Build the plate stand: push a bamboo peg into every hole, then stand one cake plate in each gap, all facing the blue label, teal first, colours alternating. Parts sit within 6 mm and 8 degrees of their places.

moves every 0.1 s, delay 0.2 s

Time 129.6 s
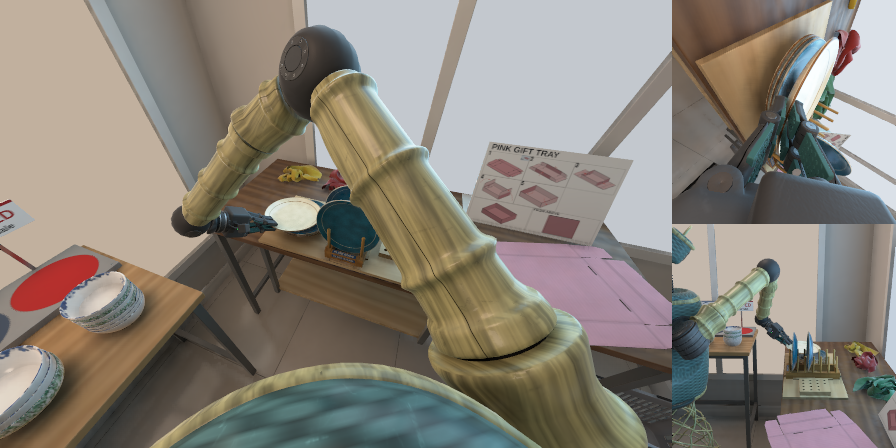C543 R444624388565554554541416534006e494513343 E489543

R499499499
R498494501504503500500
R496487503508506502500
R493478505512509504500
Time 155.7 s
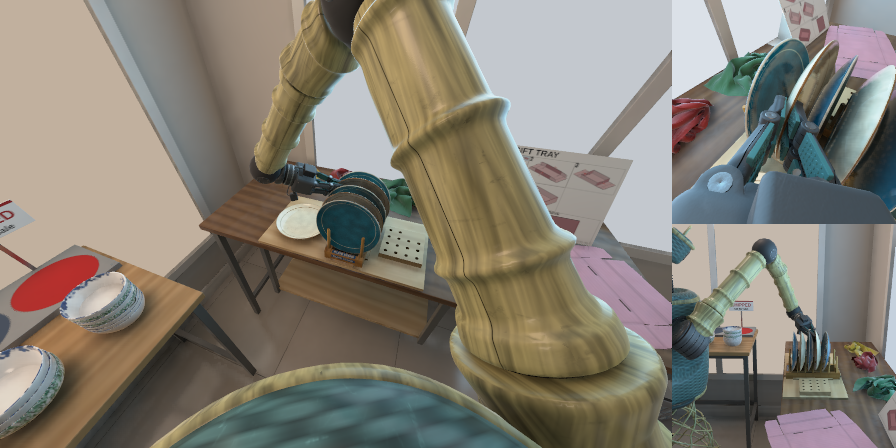C543 R501600404589542518508525403006e510490334 E489543

R498504501
R499504500
R500502499
hold
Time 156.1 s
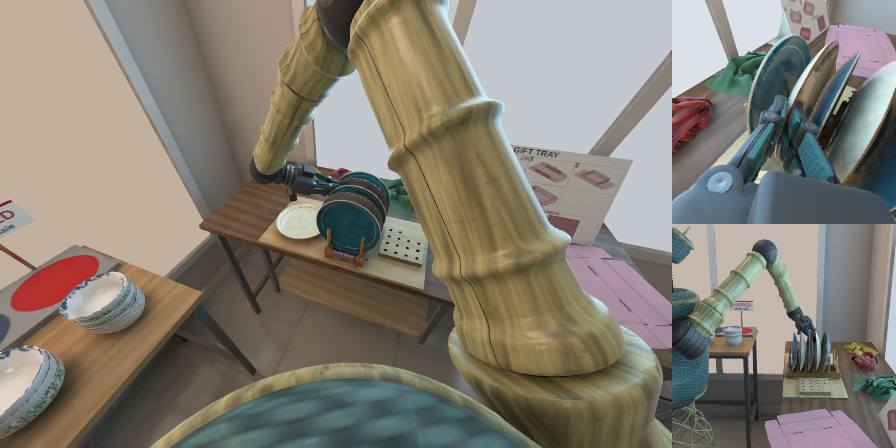C543 R500601404589542518508525403006e509491335 E489543

hold
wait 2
R500500500500500500510
R500500500500500500508
hold
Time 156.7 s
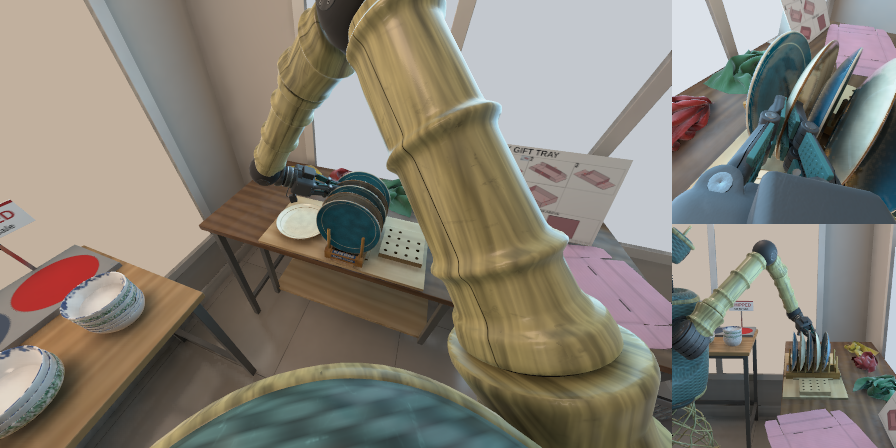C543 R500602404589542518508525403006e508492335 E489543

hold
R491496498
R476488495e489499493
R466487492496496498500e486501493
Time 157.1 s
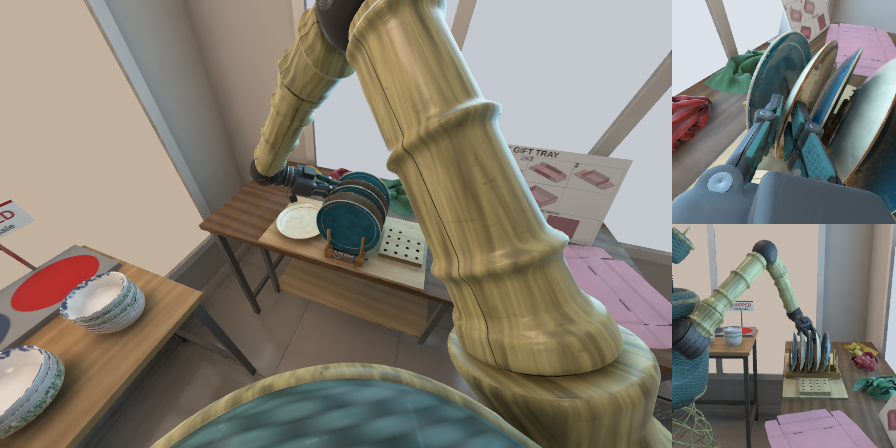C543 R500602404589542518508525403014e508492335 E489543

R465495490488489496500e486503495
R469503491482483495500e489504498
R474508492479480494500e493504500
R475510491477479493503e495505501
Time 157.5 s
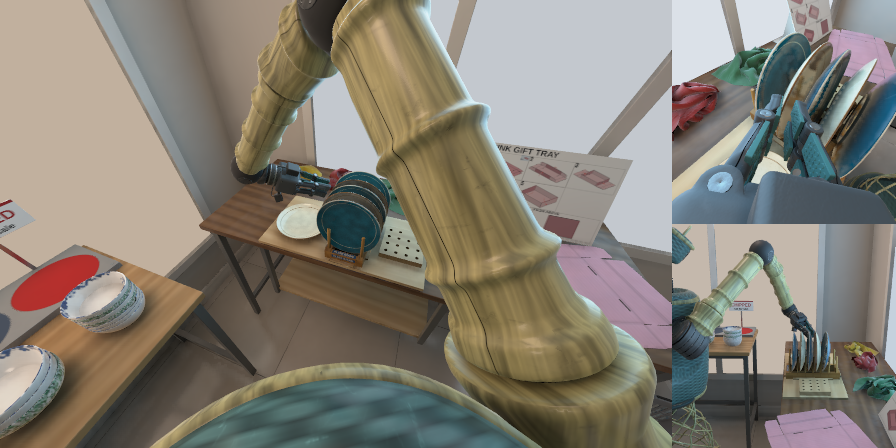C543 R487598401588541522516516403014e503492333 E489543

R475510492478479493500e497505502
R475510492478479493500e499504503
R477510491477480493500e500503503
R477510492477480494500e501504504
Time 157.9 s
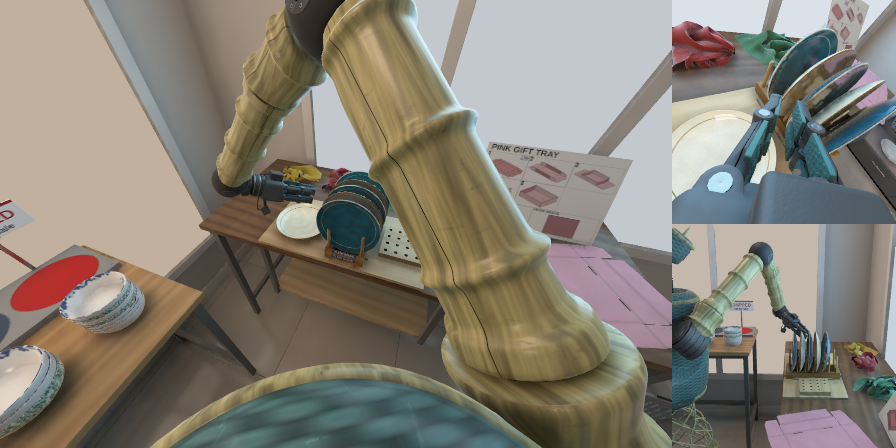C543 R476602398584542535546481413017e501494333 E489543

R475511492478479494500e503504505
R475511492478479494500e503505506
R476510491477479493500e504505507
R476510491477479493503e505506508
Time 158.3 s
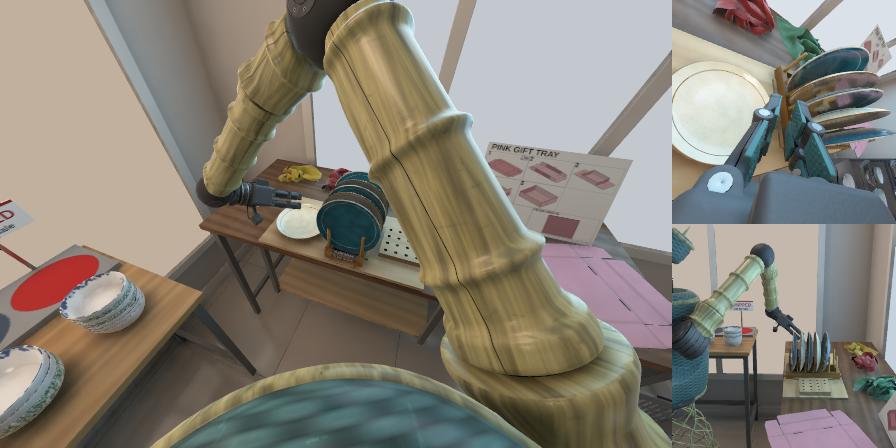C543 R465606394575548545566450444017e501496335 E489543

R476511491478479494500e505507508
R476511492478479494500e505509509
R476511491477479493500e505510510
R477513492478480494500e504513512
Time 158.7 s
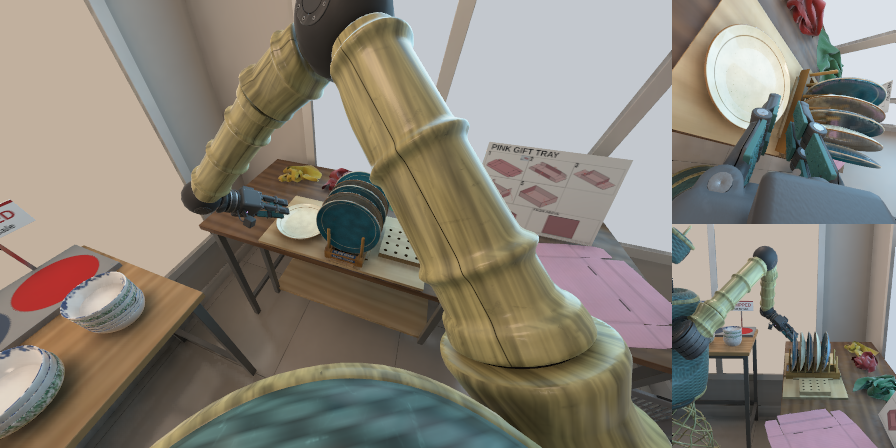C543 R454611390565558549570430488020e502499338 E489543

R479515493480481495500e503515512
R486521496485485496500e500517512
R495530500491491497500e497521513
R500528503495496499500
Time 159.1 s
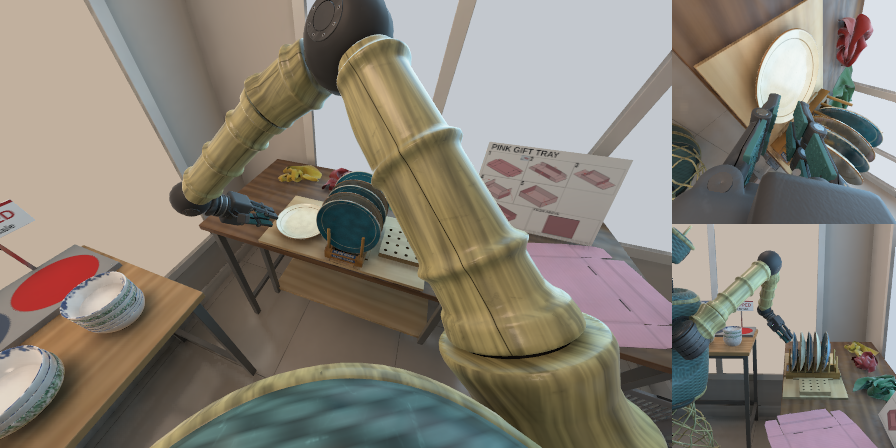C543 R443617387556568547560427533020e504504343 E489543

R501514502
hold
hold
hold
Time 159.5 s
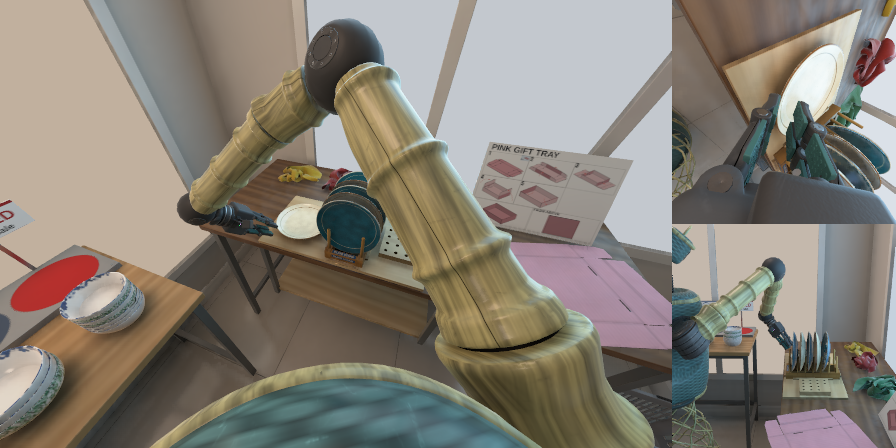C543 R442628387554571545555430545020e503511347 E489543

R501507500504500495500
R501514500508500490500e470513491
R500517500510500488500e471523497
R503517503509500489500e481527504
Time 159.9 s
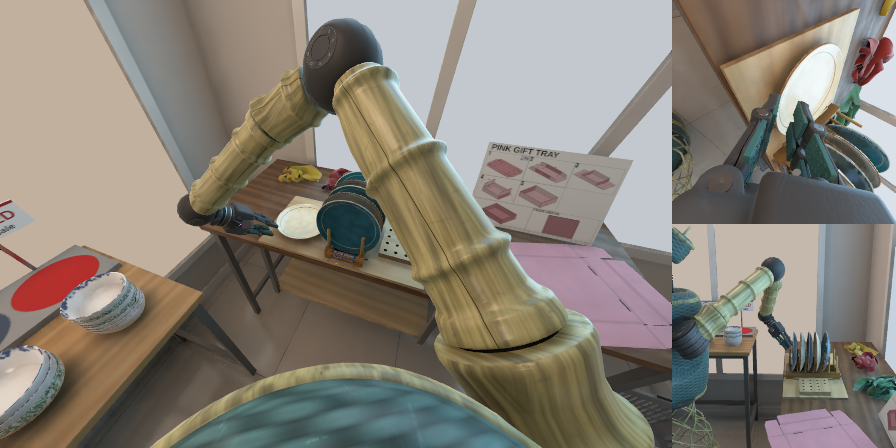C543 R442628387556568546553427543020e500512346 E489543

R509514506506500493500e492520506
R512510509e502510506
R512507510
R513506511
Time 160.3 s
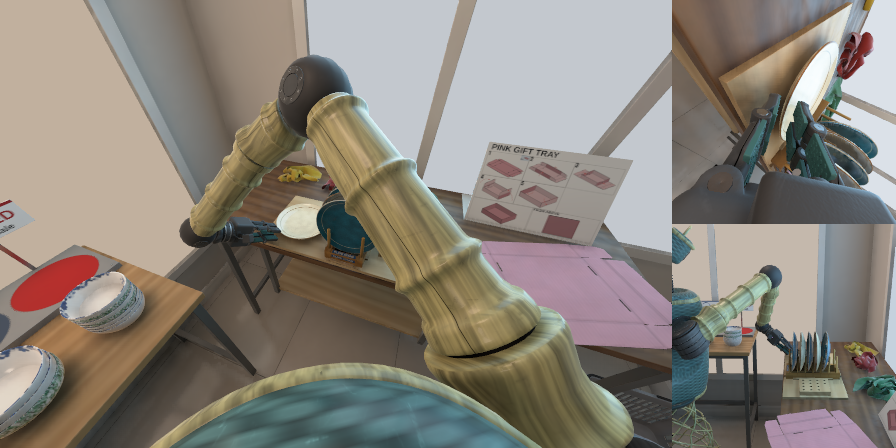C543 R444635389566553553541415534020e492521346 E489543

R513504510
R511503508500500500493
R505502504
R501502501
